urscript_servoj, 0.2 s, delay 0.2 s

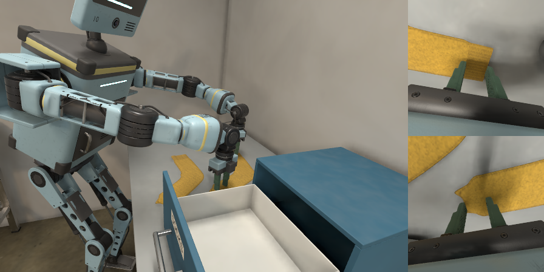R joints 104 6 -98 53 -92 77 -98, 606 -57 29, 0 -1 -100, 56 83 -1, 37. L joints 106 27 -101 55 -87 75 -130, 636 268 34, -1 0 -100, -38 92 0, 37. Torso joints 435. Base. Camera 653 -749 500, -16 92 -37, 98 20 5
servoj([1.8115, 0.1043, -1.7135, 0.9229, -1.6120, 1.3504, -1.7105]) # right
rq_move(168) # right
servoj([1.8478, 0.4786, -1.7550, 0.9578, -1.5227, 1.3091, -2.2679]) # left
rq_move(168) # left
set_torso([0.435])
set_base([0.000, 0.000, 0.0000])

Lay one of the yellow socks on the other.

servoj([1.7706, 0.0610, -1.7240, 0.8350, -1.6245, 1.3206, -1.7477]) # right
rq_move(202) # right
servoj([1.8074, 0.4456, -1.7552, 0.8934, -1.5270, 1.2799, -2.2925]) # left
rq_move(197) # left
set_base([0.000, 0.000, 0.0001])
